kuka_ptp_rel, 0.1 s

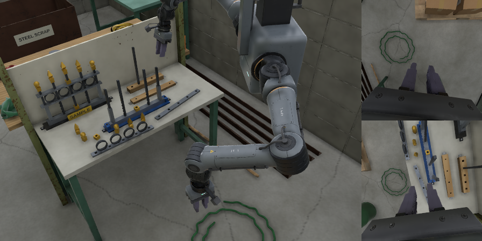R joints 123 70 -115 117 -76 9 -75, 460 -347 374, 22 14 -97, 54 -84 0, 27. L joints 82 87 -103 113 -71 -8 48, 331 474 175, 0 0 -100, 92 38 0, 26. Torso joints 469. Base. Camera 391 1207 1260, -1 -75 -66, -100 5 -5

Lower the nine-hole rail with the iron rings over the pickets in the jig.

SET_base({forward 0.0, left 0.0, turn_left -1.41})
